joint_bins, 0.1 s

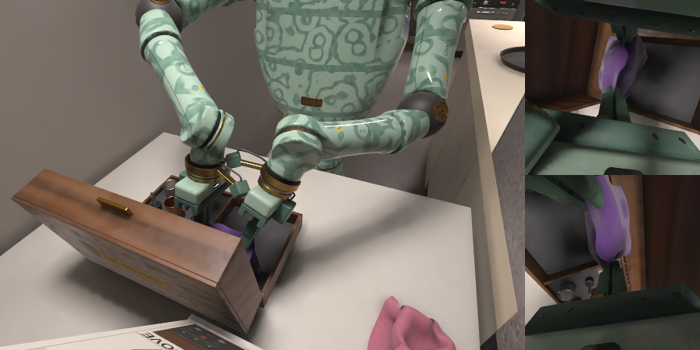R joints 88 10 -114 64 -120 77 131, 571 -99 134, 21 -11 -97, 98 -4 22, 2. L joints 48 6 -47 73 60 -85 -29, 572 0 137, 37 -33 -87, -91 3 -41, 3. Torso joints 457. Base. Camera 873 181 584, -69 -32 -64, -39 92 -5

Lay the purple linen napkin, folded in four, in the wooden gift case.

127 130 127 135 125 127 134 0 125 130 127 133 126 128 130 1 128 128 128 128
